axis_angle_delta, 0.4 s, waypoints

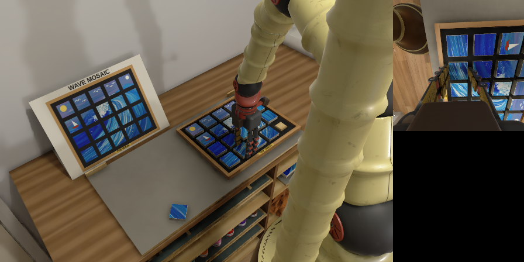R 558 -45 56, 0 -1 -100, 94 33 0, 50. Base. Camera -160 341 940, 68 -20 -70, -33 -94 -5

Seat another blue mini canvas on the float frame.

position: 0.0 0.0 -0.5; rotation: 0.11 -0.46 -0.88 0.6; gripper: 6.6
base: 0.0 -0.1 0.0
